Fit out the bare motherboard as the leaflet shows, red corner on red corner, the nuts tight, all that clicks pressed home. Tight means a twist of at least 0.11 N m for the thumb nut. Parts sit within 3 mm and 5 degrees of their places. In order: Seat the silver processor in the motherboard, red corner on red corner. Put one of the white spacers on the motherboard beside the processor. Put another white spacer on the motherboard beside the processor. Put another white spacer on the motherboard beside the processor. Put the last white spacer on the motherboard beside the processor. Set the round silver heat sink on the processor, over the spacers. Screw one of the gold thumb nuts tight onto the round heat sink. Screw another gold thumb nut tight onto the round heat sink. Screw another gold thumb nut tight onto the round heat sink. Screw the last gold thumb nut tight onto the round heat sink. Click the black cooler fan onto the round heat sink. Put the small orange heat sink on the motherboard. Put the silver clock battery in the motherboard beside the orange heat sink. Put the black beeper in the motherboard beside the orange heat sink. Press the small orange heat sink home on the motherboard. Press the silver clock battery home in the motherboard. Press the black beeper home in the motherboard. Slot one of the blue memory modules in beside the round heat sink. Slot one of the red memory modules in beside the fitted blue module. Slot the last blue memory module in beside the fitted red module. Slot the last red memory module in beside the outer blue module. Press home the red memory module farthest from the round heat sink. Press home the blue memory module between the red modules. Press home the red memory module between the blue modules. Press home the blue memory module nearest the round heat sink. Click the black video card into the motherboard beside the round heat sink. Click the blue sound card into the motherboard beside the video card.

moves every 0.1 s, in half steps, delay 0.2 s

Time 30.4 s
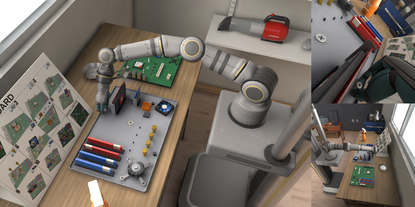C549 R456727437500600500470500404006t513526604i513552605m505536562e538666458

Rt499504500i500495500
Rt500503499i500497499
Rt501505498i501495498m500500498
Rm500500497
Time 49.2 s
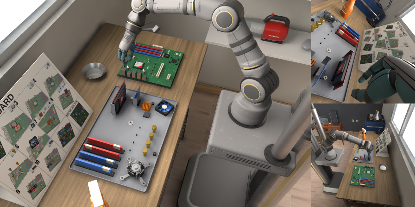C549 R478689468499600501444500417008t513525604i513554605m505537562e560631458

hold
hold
R500502500500498500500
hold
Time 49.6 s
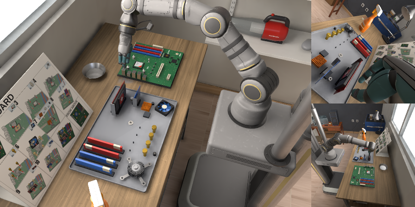C549 R477692466500600500468500405008t513525604i513554605m505537562e554639461

hold
R505522487t500498500i500502500
R512548472
R520584451
R526608441500498500500
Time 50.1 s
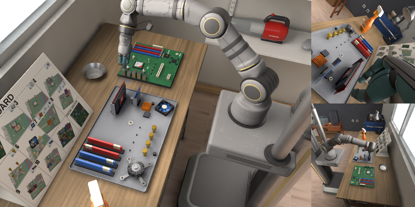C549 R477692466500600500469500405009t513524604i513554605m505537562e554639461

R527622439
R523622449
R517604464
R511580478
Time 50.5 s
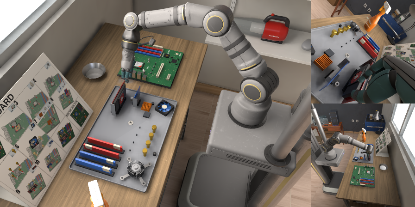C549 R480707458500600500470500405011t512523604i513556605m505537562e556636460

R506550490
R502526497
hold
hold
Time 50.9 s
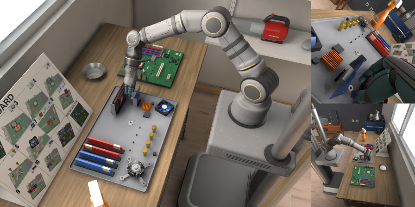C549 R482721454500600500470500405011t512523604i513556605m505537562e554638461

hold
hold
R500516500
R500530500
R500536500
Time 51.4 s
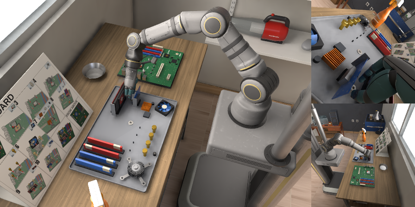C549 R482722454500600500470500405011t512523604i513556605m505537562e554639461

R500530500
hold
hold
hold
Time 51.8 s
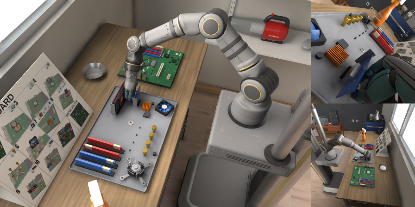C549 R482726453500600500470500405011t512523604i513556605m505537562e553641462

R499502502i500501500
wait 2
Rt500502500i500498500
Rt500504500i500496500
hold
Rt500504500i500495500
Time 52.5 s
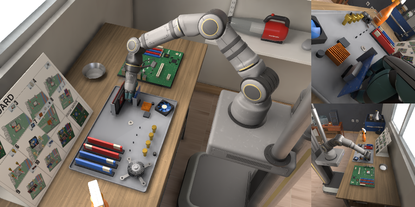C549 R482727453500600500470500405011t513523604i513556605m505537562e553641462

Rt500504500i500494500
Ri501493499
Rt500504500i501492499
Ri501492499
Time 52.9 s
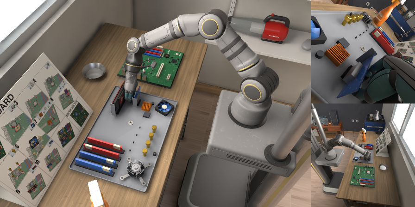C549 R482727453500600500470500405005t513528604i513553606m505537562e553641462

Rt500499500i501495499
Rt500503498i501492497m500499499
Rt500505498m500500497
Rt501506499i501492498
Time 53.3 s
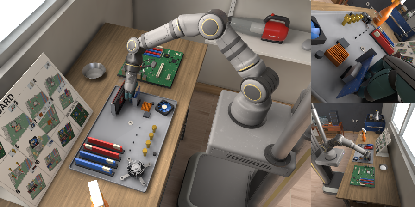C549 R482727453500600499470499405002t513530605i513551607m505537562e553641462

R501500503t501506499i501493498m500500497
R501488503m500500497
R502470508
R509446528500504500500
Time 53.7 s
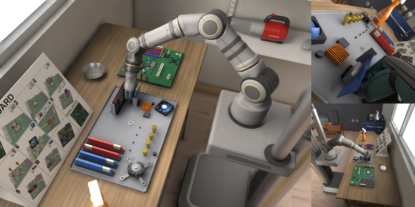C549 R482727453500600500470500405001t513530604i513550606m505537559e553641462

R517428557500508500500
R531428597500512500500e534474509
R541440631500518500500
R548458654500520500500
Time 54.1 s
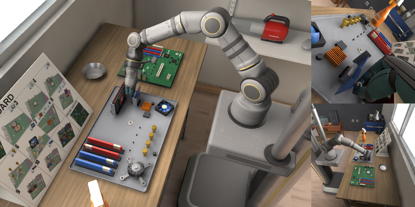C549 R483721456500600500469500405001t513530605i513549606m505537557e555639462

R551474665500522500500
R551486665500522500500
R549494660500520500500
R546502649500520500500
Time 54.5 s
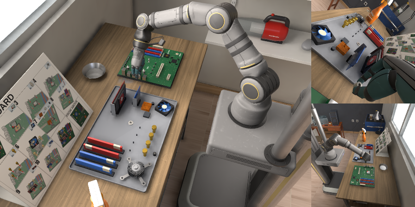C549 R489713477500600500460500409001t513530605i513549606m505537557e560638466

R543510635500518500500
R534518607500514500500
R524524577501510498500
R514522543
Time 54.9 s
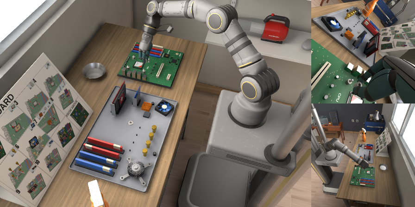C549 R496713500499600499450499413001t513530605i513549606m505537557e562644474

R506514522
hold
hold
hold
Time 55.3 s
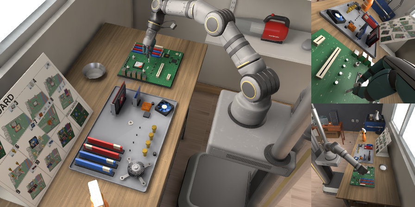C549 R499716510500600500447500415001t513530605i513549606m505537557e562651478

hold
R502502501498500503500
R502506501496502507500
R502510501
R502514501
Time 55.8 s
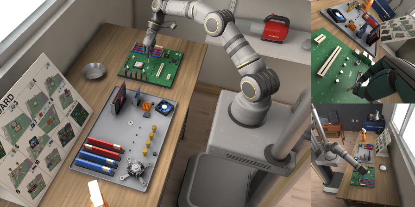C549 R499717510500600499446499416001t513530605i513549606m505537557e562651479

R500520500
R500524500499500502500
R500528500
R500530500
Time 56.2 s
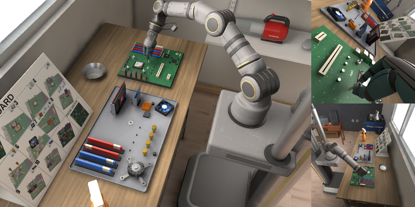C549 R499719510497600498446497416001t513530605i513549606m505537557e563651479

R500526500
R500518500
R500510500
hold
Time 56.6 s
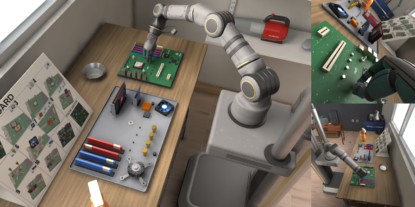C549 R499723510497600498446496416001t513530605i513549606m505537557e563653480

R500502500
hold
hold
hold
Rt501505499i501496499m500500499
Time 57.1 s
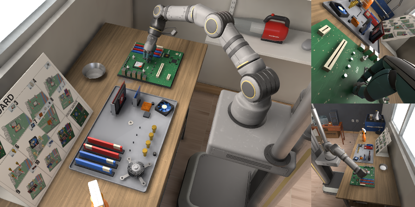C549 R499724510497600498446496416001t513530605i513549606m505537557e563654480

Rt500502500i500499500
Rt500499500i500501500m500500501
Rt500498500i500501500m500500501
Rt500497500i500501500
Rt500497500i499502500
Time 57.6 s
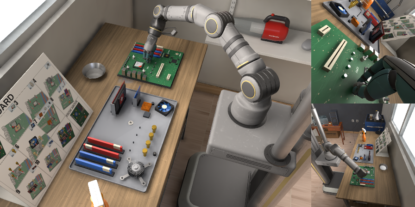C549 R499724510497600498446496416002t513529605i513551606m505537557e563654480

Rt500495500i499504500
Rt500495500
hold
Rt500497500
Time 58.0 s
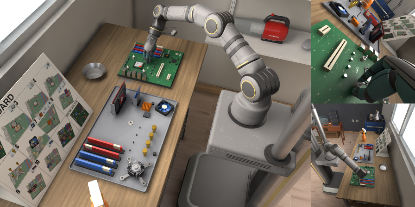C549 R499724510497600498446496416005t513527605i513552606m506537557e563654480

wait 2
R500498500t501499500
R500488500
R500476500t501500500
R500466500t500502500i500500499m500500501
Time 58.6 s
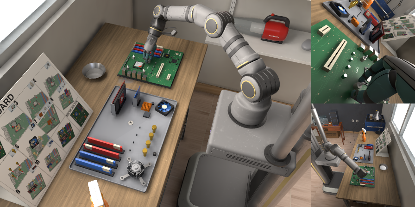C549 R499724510497600498446496416011t512523604i512555606m506537557e563654480

R501464498m500500502
R500472500i500500499
Rm500500502
hold
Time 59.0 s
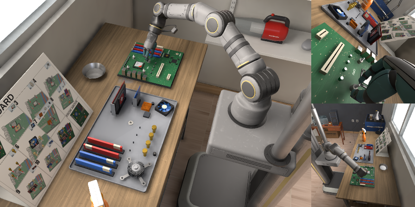C549 R499720510497600498446496416010t513524604i513555605m506537558e563652480

Rm500500502
Ri500499500
hold
Rm500500501
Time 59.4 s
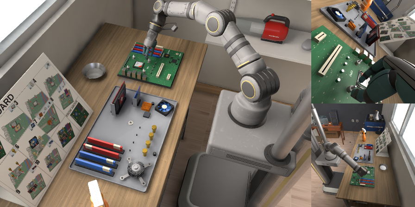C549 R499718510497600498446496416009t513524604i513554605m506537561e563651480

Rt499497501i500505502m499499504
Rt499486502i501517502m499503518
Rt500474501i503527501m498521536
Rt500471498i503527498m497541537
Rt500478496i504518496m499548523
Rm500531507
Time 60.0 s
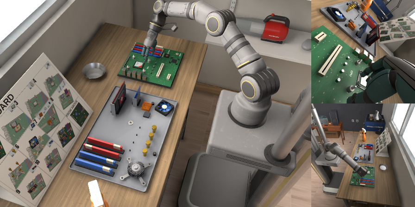C549 R499718510497600498446496416032t512511607i514571608m504540582e563651480

Rt500495499m501517501
Rm501506500
hold
R500492496t500505501i500498500m500496499
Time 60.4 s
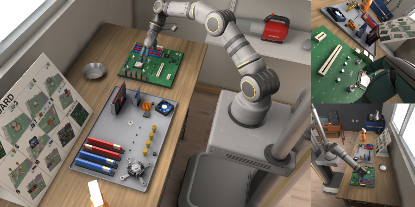C549 R499718510497600498446496416081t512489603i517586605m503588606e563651480

R500470481500498500500t500508501i500497500m500496500
R497450454500496500500t500508501m500495500
R493440410500494500500i501501499m500495500
R490444368501492498500i501503498m500495500
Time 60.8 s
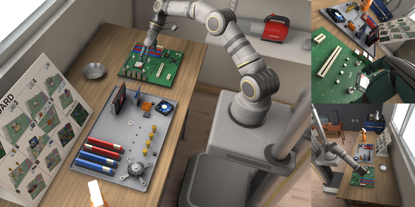C549 R499716509497600498446496416075t513495604i517580607m504585605e563650479

R490458338501490498500
R490472322501488498500t500503500i500506498m500499500
R489486314501486498500t500501500i500508498
R490494310501486498500i500503498m500499500
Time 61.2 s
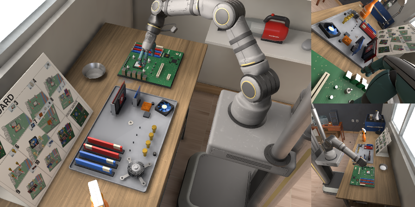C549 R498709491497600498450497414069t513499604i518579607m504580605e566637471

R490498310501486498500t500499500
R490500310501488498500i500497499
R490500313499488497500i500501500
R489500312498488499500i500498500
